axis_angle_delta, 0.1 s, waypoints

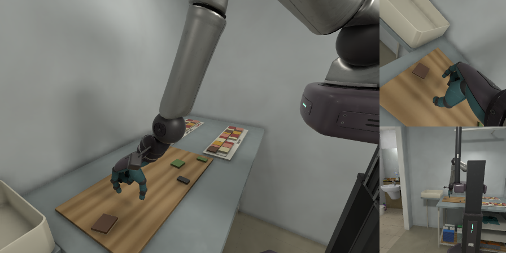R 534 287 870, 1 0 -100, 98 21 1, 39, tips 15 10 124, 15 84 126, 6 43 74, -10 40 66, -22 39 60. Base. Camera 211 548 1212, 44 -83 -35, -88 -48 2

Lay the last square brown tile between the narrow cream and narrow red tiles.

position: 1.4 5.3 -1.2; rotation: -0.12 0.32 0.94 1.6; gripper: 4.0; thumb: -0.1 -0.1 0.0; index: 0.0 0.1 0.0; middle: 0.0 0.0 0.0; ring: 0.0 0.1 -0.1; little: 0.0 0.0 0.0
base: 0.0 0.0 0.0
